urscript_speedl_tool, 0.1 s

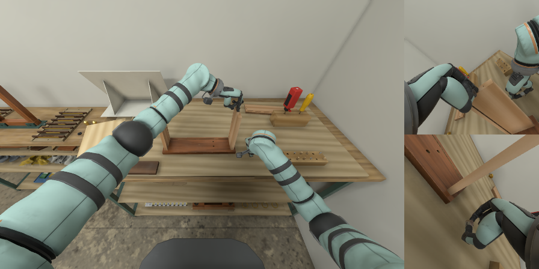R 222 534 395, 19 98 -1, 0 1 100, 3, tips 15 27 90, 15 49 92, 5 38 53. L 141 340 464, 35 94 -3, -93 34 -17, 0, tips 18 -37 68, 14 -43 105, 5 -36 62. Base. Head 0 42. Camera 583, 0 72 69, 100 0 0

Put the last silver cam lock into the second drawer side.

speedl(in_tool([0.017, 0.023, -0.007, 0.05, 0.69, 0.01]), a=5) # right
rq_move(255) # right
set_thumb([0.000, 0.000, 0.000]) # right
set_index([0.000, 0.000, 0.000]) # right
set_middle([0.000, 0.000, 0.000]) # right
speedl(in_tool([0.000, 0.000, 0.000, 0.00, 0.00, 0.00]), a=5) # left
rq_move(255) # left
set_thumb([0.000, 0.000, 0.000]) # left
set_index([0.000, 0.000, 0.000]) # left
set_middle([0.000, 0.000, 0.000]) # left
set_base([0.000, 0.000, 0.00])
set_head([0.00, 0.00])
